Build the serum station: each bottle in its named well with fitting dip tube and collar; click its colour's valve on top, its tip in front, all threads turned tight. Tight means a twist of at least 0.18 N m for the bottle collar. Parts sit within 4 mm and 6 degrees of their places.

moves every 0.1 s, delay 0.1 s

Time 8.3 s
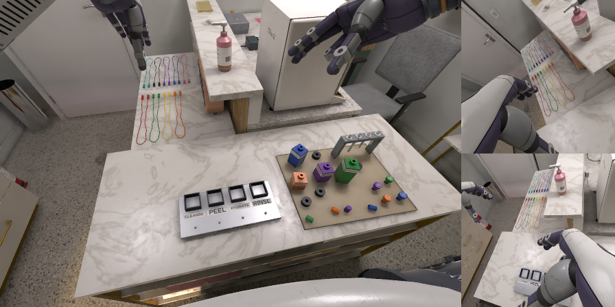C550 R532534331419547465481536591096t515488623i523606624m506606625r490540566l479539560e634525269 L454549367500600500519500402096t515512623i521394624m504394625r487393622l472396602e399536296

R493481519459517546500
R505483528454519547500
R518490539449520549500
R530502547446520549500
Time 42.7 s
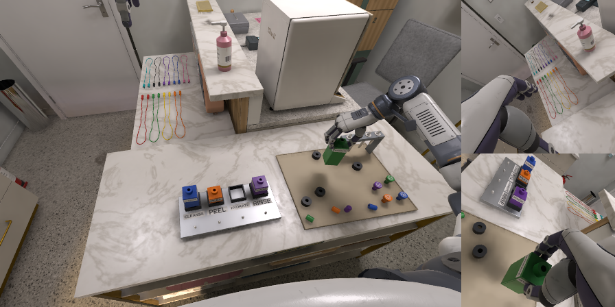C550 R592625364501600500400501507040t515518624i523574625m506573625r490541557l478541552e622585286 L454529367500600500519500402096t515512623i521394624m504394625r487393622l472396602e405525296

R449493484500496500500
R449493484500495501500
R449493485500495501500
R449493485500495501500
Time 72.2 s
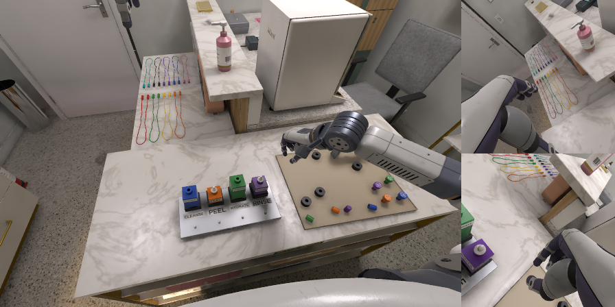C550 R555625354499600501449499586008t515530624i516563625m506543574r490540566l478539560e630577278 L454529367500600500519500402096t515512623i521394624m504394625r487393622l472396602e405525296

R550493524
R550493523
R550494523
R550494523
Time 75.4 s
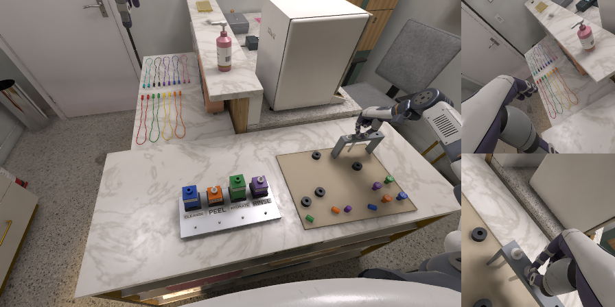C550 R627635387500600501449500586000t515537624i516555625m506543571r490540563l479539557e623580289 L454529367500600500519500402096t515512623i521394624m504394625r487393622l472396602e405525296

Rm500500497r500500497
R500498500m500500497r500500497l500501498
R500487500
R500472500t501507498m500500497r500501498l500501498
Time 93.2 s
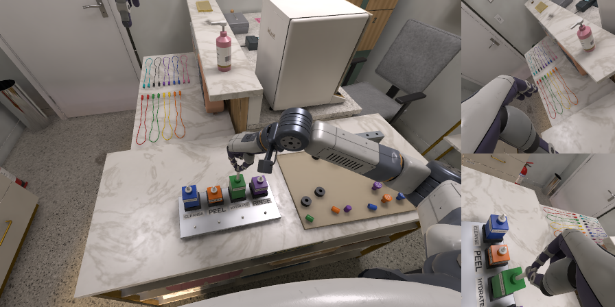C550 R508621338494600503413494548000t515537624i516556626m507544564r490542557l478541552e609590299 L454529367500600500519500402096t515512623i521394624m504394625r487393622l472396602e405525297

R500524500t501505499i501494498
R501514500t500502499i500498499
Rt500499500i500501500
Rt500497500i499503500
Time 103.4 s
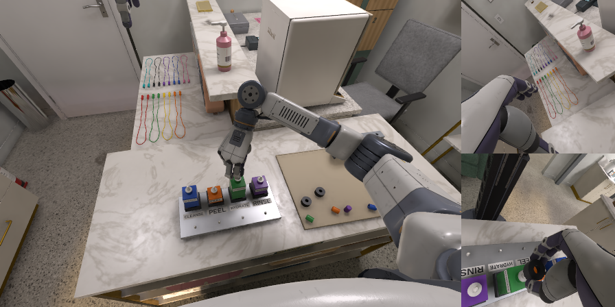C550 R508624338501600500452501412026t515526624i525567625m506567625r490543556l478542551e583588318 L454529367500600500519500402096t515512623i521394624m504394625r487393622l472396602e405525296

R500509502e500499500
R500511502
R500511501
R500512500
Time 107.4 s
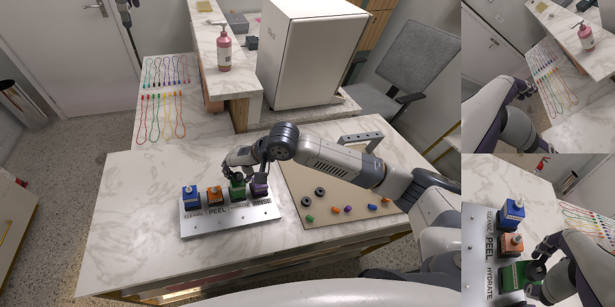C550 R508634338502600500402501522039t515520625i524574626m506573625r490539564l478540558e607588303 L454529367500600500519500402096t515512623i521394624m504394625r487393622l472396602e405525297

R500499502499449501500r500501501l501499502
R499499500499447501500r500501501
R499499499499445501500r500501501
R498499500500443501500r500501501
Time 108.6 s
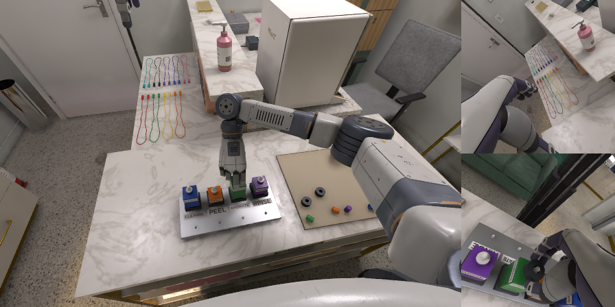C550 R508634338500600500505500400030t515523625i524568626m506568625r490541566l479539560e573579325 L454529367500600500519500402096t515512623i521394624m504394625r487393622l472396602e405525296

Rt500504499i499497499m500499499
Rt501513497i499494498m500496498r500500498l500500498
R500501500500507500500t501518495i499492497m500495497r500500497l500500497
R500501500500528500500i499492498m500494498
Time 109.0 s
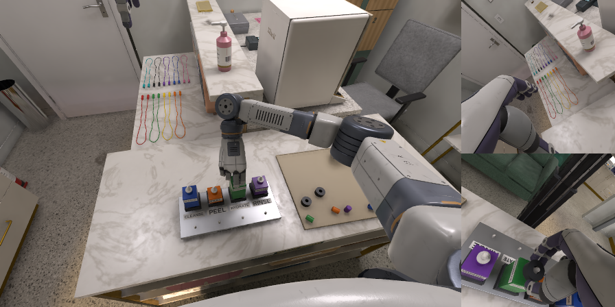C550 R508634338500600500502500400027t515525624i524567625m506567625r491540564l479539558e573580325 L454529367500600500519500402096t515512623i521394624m504394625r487393622l472396602e405525296

R501500501500548500500t502517496i498491498m500493498r500500497l501500497e537506487
R501500501500557500500t503518496i498490498m500491498r499500497
R501500501500559500500t504519495i498489497m499490497l501501498
R501500501500559500500t504522494i498488497m499489496r500500497l500500498
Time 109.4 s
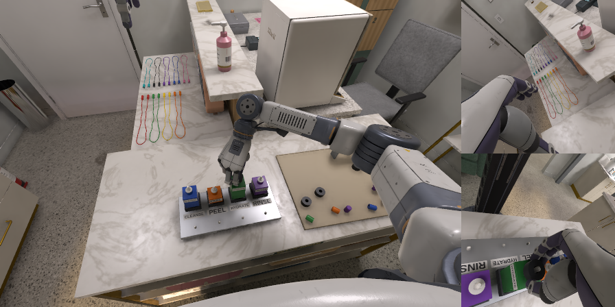C550 R508634338501600500443500418026t514525624i524567626m506567625r490540561l479539555e585582320 L454530367500600500519500402096t515512623i521394624m504394625r487393622l472396602e405525296

R501500501501558500500l500500498e545498475
R500500501501554500500m500490496r500501497l500500498
R500501501501551501500l500501498
R501501501500549501500e523504480
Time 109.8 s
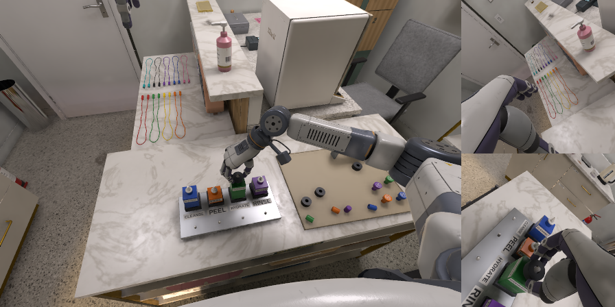C550 R508634339501600500401501483026t515525624i524567626m506566625r490541558l479540553e602582310 L454530367500600500519500402096t515512623i521394624m504394625r487393622l472396602e405525297

R501501500500548500500
R501501499500547500500r500501499l500501499
R500501500501548500500
R501501501501550500500
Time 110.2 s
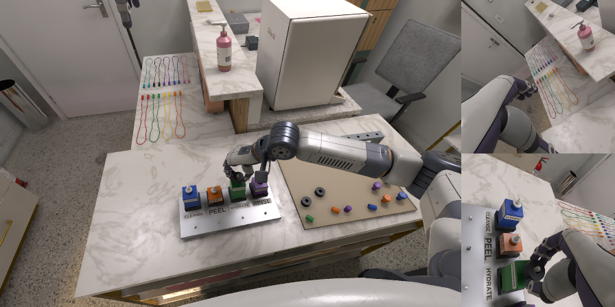C550 R508634338500600499412501548026t515525624i524567626m506566625r490542557l478541551e609584304 L454529367500600500519500402096t515512623i521394624m504394625r487393622l472396602e405525296

R501500501500554500500r499501499l500501500
R501501501500557500500
R500501501500558499500
R500501500500557499500t503518495i499491497m500492497
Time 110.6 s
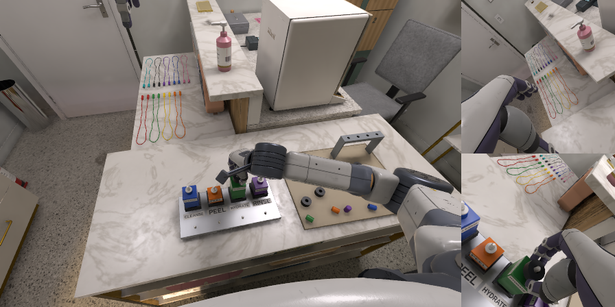C550 R509634339499600499480500598026t515525624i524566626m506566625r489543556l478542551e596600302 L454529367500600500519500402096t515512623i521394624m504394625r487393622l472396602e405525297

R500500500500538499500t501507499i499496499m500497499
R500500499500512498500t500499500i500501500m500501500
R501501501500481498500t500497500i500503500m500503500e517487503
R500501501500457499500t500496500i500505500m500505500
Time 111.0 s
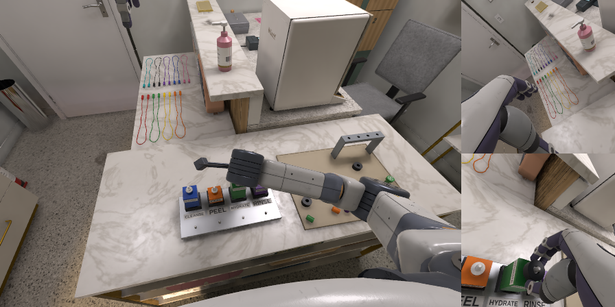C550 R509634339500600500502500600030t515523625i524568626m506568625r489543556l478542551e590604303 L454529367500600500519500402096t515512623i521394624m504394625r487393622l472396602e406525296

R501500501500445500500t500496500i500507500m500506500r500499502l501498502
R500500500499442501500i500504500r501498506l500499503
R499499500499442501500t501499500m500502500r500499505l501498505e534460502
R498499500500443501500t501501500r500499503l500499503e524451513
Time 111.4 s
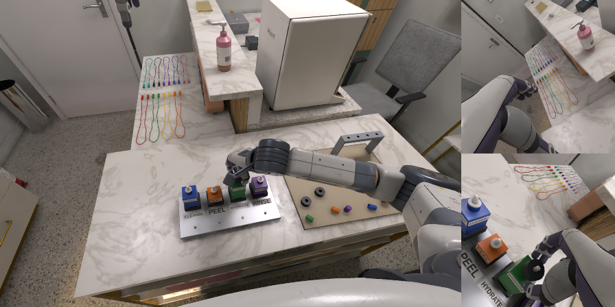C550 R508634338501600499430502572039t515519625i524574626m506573625r490541561l478540554e606590302 L454529367500600500519500402096t515512623i521394624m504394625r487393622l472396602e405525296

R499499500500449501500r500500502e512446521
R500499501499455501500t500501500r500500502l500500502e502453522
R500499502499457501500r500500502
R499499502499457501500r500500502
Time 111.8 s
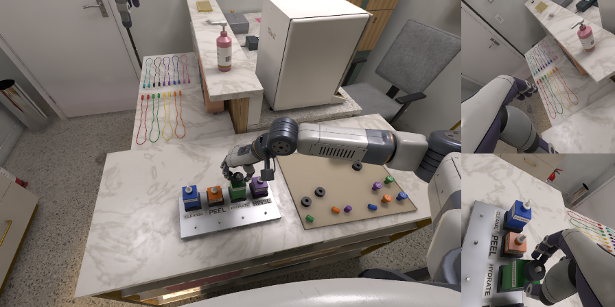C550 R508634338502600500402502520038t515520625i524574626m506573625r490541563l478540557e609575308 L454529367500600500519500402096t515512623i521394624m504394625r487393622l472396602e405525296

R499499501499456501500r500500502l501500502
R499499500500454501500r500500502
R499500499500448501500e466503520
R499500499500443501500
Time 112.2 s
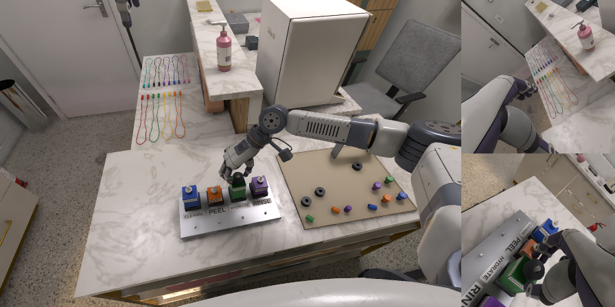C550 R508634339501600500410501457038t515520625i524574626m506573625r490541565l479540559e601574314 L454529367500600500519500402096t515512623i521394624m504394625r487393622l472396602e405525296

R499500499500442500500l500499501
R499500499500442499500e450497522
R500500499500442499500e450489521
R500500500500451499500t500506500i500494500m500495500
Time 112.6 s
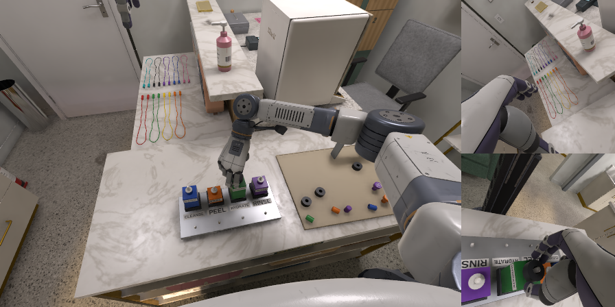C550 R508634338500600500470500405038t515520625i524574626m506573625r490541566l478539560e584574323 L454529367500600500519500402096t515512623i521394624m504394625r487393622l472396602e405525296

R501500500500472499500
R501501500500490499500i500494500m500495500
Rt500500499i500499500m500495500
Rm500495500
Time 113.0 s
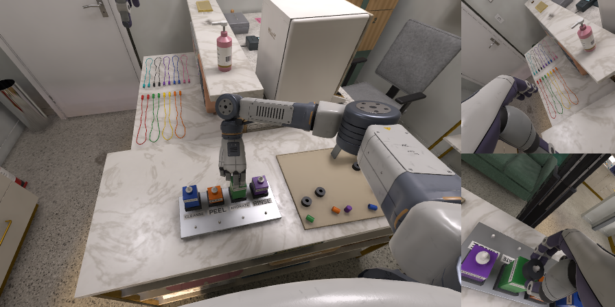C550 R508634338500600499504499400029t515524625i524569626m506568625r490541566l478539560e573571327 L454529367500600500519500402096t515512623i521394624m504394625r487393622l472396602e405525296

Rm500495500
Rt500508499i499495499m500498499l500500499
R500500500500501500500t501516497i499492498m500496498r500500497l501500497
R500500501501518500500
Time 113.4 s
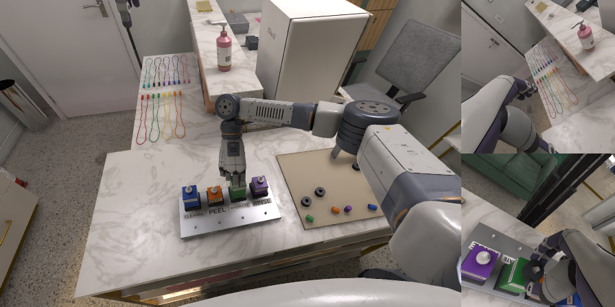C550 R508634338500600500504500400027t515525624i524568626m506566625r490541565l478539559e573571327 L454529367500600500519500402096t515512623i521394624m504394625r487393622l472396602e405525296

R500500501501541500500t501516496i499492498m500494497r500500497l501501497e533502491
R501500501500555500500t502516496i498491498r500500497l501501497
R502500501500559501500t503518495i498490497m500493497e550501481
R501500501500560501500t504520494i498489497m500492497r500500497l500500498
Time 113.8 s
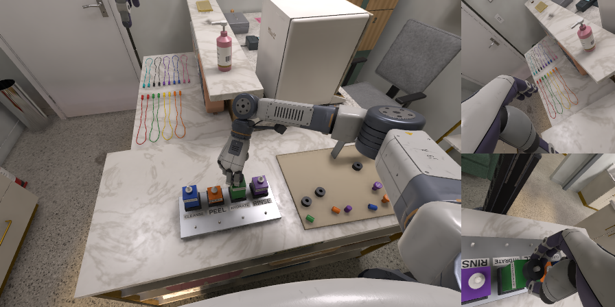C550 R508634338501600500441501419026t514526624i524567625m506565625r490541561l479540555e588572322 L454529367500600500519500402096t515512623i521394624m504394625r487393622l472396602e405525296

R501500501500559500500t504521494m500491497r500501497l500500498
R500500500500554500500l500500498e539493479
R500500500501549500500r500501497l500501498
R501500500501545501500
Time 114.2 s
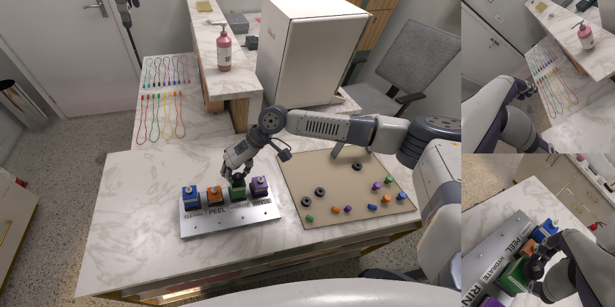C550 R508635339501600500402501483025t514526624i524567625m506565625r490541558l479540553e604570314 L454529367500600500519500402096t515512623i521394624m504394625r487393622l472396602e405525296

R501500500501542501500
R501500500500540501500m500492497r500501499l500501499e513506488
R500500499500539500500
R500500500500542500500
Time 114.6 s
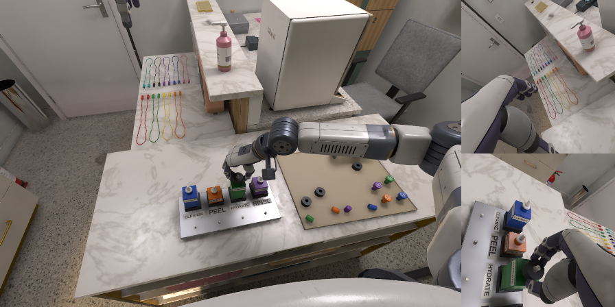C550 R508634339501600500408501539025t514526624i524567625m506565625r490542556l478541551e609572309 L454529367500600500519500402096t515512623i521394624m504394625r487393622l472396602e405525296

R500500500500545500500
R500500500500548500500
R500500500501553499500
R500500501501558499500e460533511
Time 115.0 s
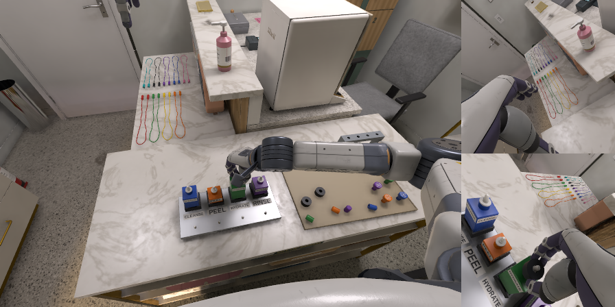C550 R509634338500600499444501583025t514526624i524567625m506565625r490542556l478541551e607579308 L454529367500600500519500402096t515512623i521394624m504394625r487393622l472396602e405525296

R500500500500560499500
R500500500500547499500t502511498i499494499m500496499
Rt500499500i500499500m500499500
R500500500500494499500t500498500i500502500m500502500
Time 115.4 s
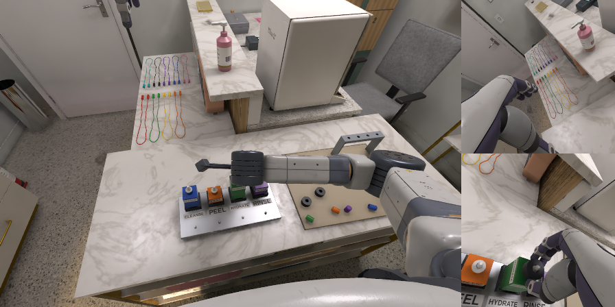C550 R509634338500600500513500599027t514525624i524568626m506566625r490542556l478541551e590593312 L454529367500600500519500402096t515512623i521394624m504394625r487393622l472396602e406525296

R500500500500466499500t500496500i500504500m500504500e530479497
R501501500500448499500t500496500i500506500m500507500r500499502l500499501
R501500500500442500500m500506500r500497503l501497503
R500500500499444501500i500502500r500498506l501498505e535466492
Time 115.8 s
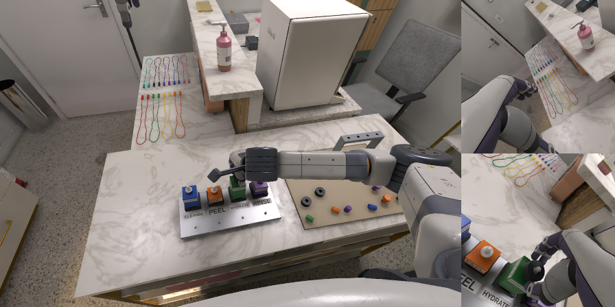C550 R508635339501600500454501589037t514520624i524573626m506572625r490541558l478540552e603583309 L454529367500600500519500402096t515512623i521394624m504394625r487393622l472396602e405525296

R499499500499449501500t501500500r500499504e522464499
R499500500500454501500r500500503l500500502
R499499501500457501500r500500502l500500502
R500500501499459501500r500500502
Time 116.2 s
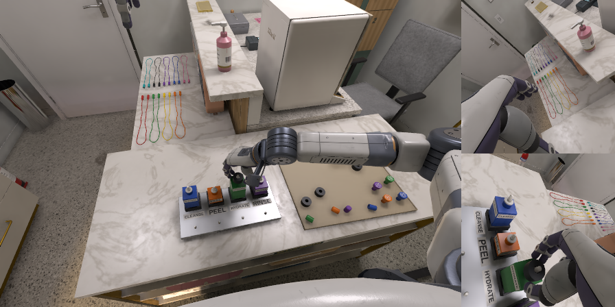C550 R508635338501600500408501540038t515520624i524574626m506573625r490540562l479539556e609571310 L454530367500600500519500402096t515512623i521394624m504394625r487393622l472396602e405525296

R500499501499461501500r500500502
R499500500500461501500r500500502l500500502
R499500500500459501500e483499513
R499500500500456500500r500500502
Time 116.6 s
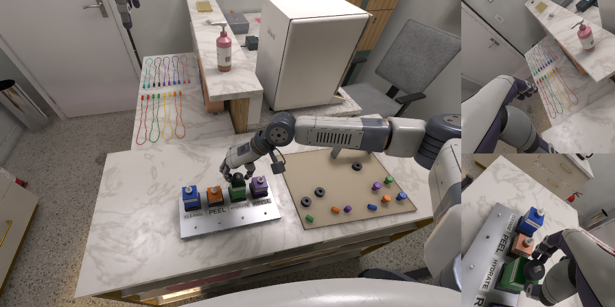C550 R508635338501600500400501493038t515520624i524574626m506573625r490540565l478539558e606568313 L454530367500600500519500402096t515512623i521394624m504394625r487393622l472396602e405525296

R499499499500451500500e469503519
R499500499499445500500
R499500500499442500500
R499500499500441500500e451500521
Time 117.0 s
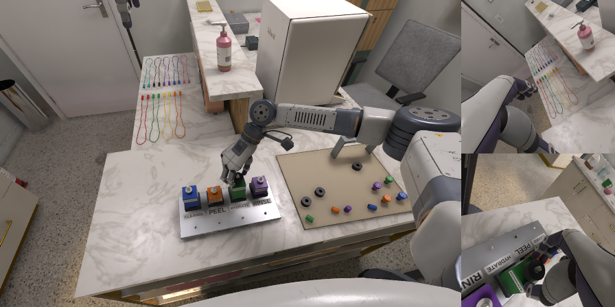C550 R508635338500600500430500429038t515520624i524574626m506573625r491540566l478539559e595569320 L454529367500600500519500402096t515512623i521394624m504394625r487393622l472396602e405525296

R500500499500442500500
R501500499500447499500t500505500i500494500m500495500
R501500499500465499500
R500500500500485499500i500494500m500495500e486496504
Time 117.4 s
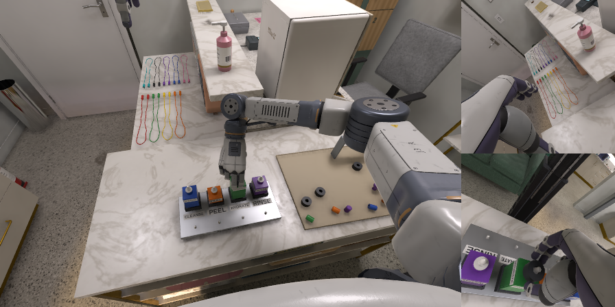C550 R508634338500600499502499400031t515523624i524569626m506570625r491540566l478539559e574569328 L454529367500600500519500402096t515512623i521394624m504394625r487393622l472396602e405525296

Rt500504500i500493500m500495500
Rt500499500i500499499m500495500
Rm500495500
Rt500507498i499495498m500499499r500500499
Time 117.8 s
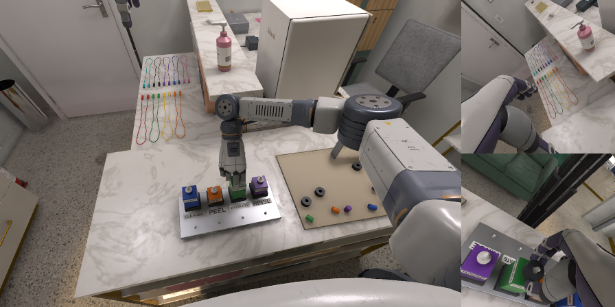C550 R508634338500600499505499400029t515522625i524567625m506565626r491540566l478539559e572568328 L454529367500600500519500402096t515512623i521394624m504394625r487393622l472396602e405525296

Rt501516496i499490498m500497498r500500497l501501498
R501501501501515500500t501515497i499491499
R501500501501537500500t501516497i499491498m500495498r500500497l501501497
R501500501500553500500t502517496i498490498m500493498r500500497e545503486
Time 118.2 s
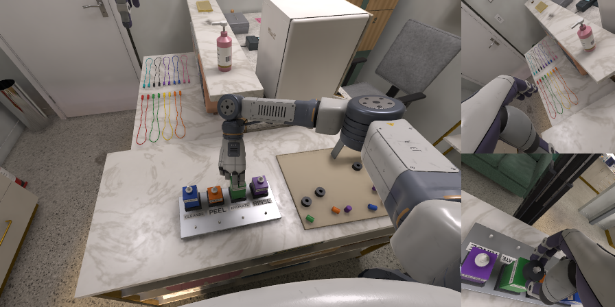C550 R508634338501600500482500402026t513525624i525566626m506566625r491540563l479540557e578569327 L454529367500600500519500402096t515512623i521394624m504394625r487393622l472396602e406525296

R501500501500558501500t504519495i498489497m499492497l500500498
R501501501500560501500t505521494i498488496m499491496r500500497l500500498e549498480
R501501501500560500500t505522494i498487496l500500498
R500500500500555500500m500491497r499500497l500501498
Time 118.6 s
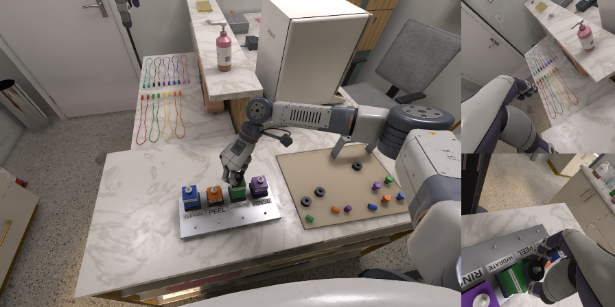C550 R508635338501600500422500438026t514525624i525566625m506565624r491540560l479540554e592569321 L454529367500600500519500402096t515512623i521394624m504394625r487393622l472396602e405525296

R500500500501548500500l500501498
R500501500501543501500
R501501500501540501500r500501498l500501498
R501500500500539501500
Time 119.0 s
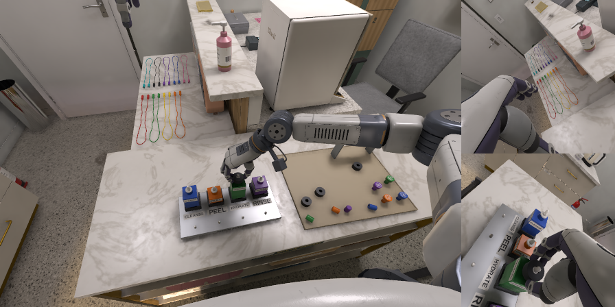C550 R508635339501600500400501507026t514525624i525566625m506565625r490540558l478541552e607566313 L454529367500600500519500402096t515512623i521394624m504394625r487393622l472396602e405525296

R501500500500538500500
R500501500500539500500r500502499
R500501500500542500500
R500501500500544500500
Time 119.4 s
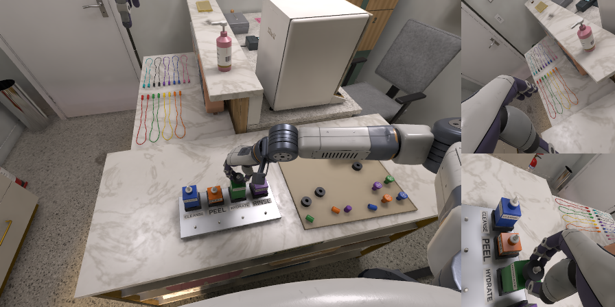C550 R508635338500600499419501558026t514525624i525566625m506565625r490542556l478542551e609571310 L454529367500600500519500402096t515512623i521394624m504394625r487393622l472396602e405525296

R500501500501550500500
R500501500501555499500
R500500500500559499500e457533513
R500500500500557499500t504518495i498489497m500494497
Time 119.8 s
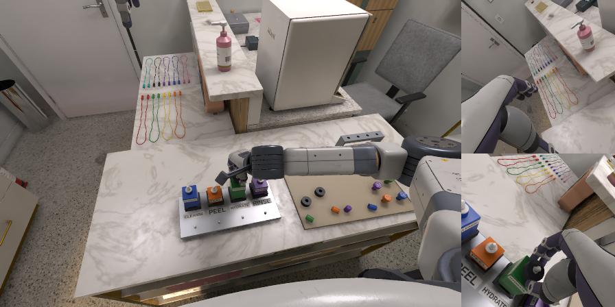C550 R508635339500600500470500595026t514525624i525566625m506565625r490542556l478542551e602580311 L454529367500600500519500402096t515512623i521394624m504394625r487393622l472396602e405525297

R500500500500538499500t502507499i499496499m500498499
R500500500500513499500t500499500i500501500m500501500
R500501500500481499500t500497500i500503500m500503500e515488499
R500501500500457499500t500496500i500505500m500505500
